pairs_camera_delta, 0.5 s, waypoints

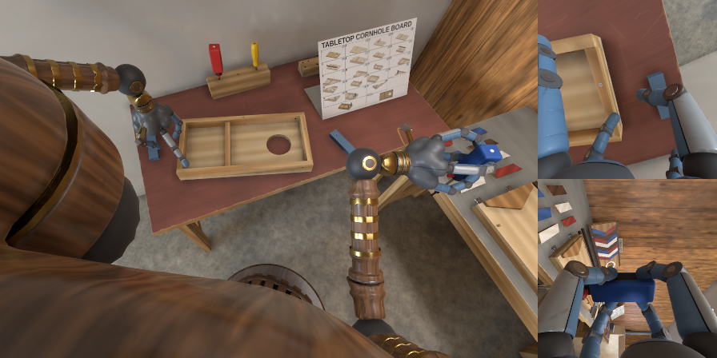R 512 -44 638, 100 -3 3, 4 30 -95, 54, tips 0 -37 177, 36 -2 177, -2 36 176, -38 2 177. L -380 -145 955, 0 44 90, -77 58 -28, 50, tips 0 35 178, 145 0 159, 0 -34 178, -146 0 158. Base. Camera 876, 0 -45 -90

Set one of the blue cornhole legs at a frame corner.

R: position x=+0 y=+0 z=-1 grip=-14 thumb thumb_x=-3 thumb_y=+25 thumb_z=-12 index index_x=-33 index_y=+21 index_z=-20 middle middle_x=+21 middle_y=-32 middle_z=-18 ring ring_x=+35 ring_y=-20 ring_z=-21 | L: position x=-66 y=+24 z=-2 rotation rx=-0.1 ry=+9.7 rz=+19.7 grip=+1 thumb thumb_x=+0 thumb_y=+0 thumb_z=+1 index index_x=+1 index_y=+0 index_z=-1 middle middle_x=+0 middle_y=+0 middle_z=+0 ring ring_x=+0 ring_y=+0 ring_z=+0 | base forward=+0 left=+0 turn_left=+0.0
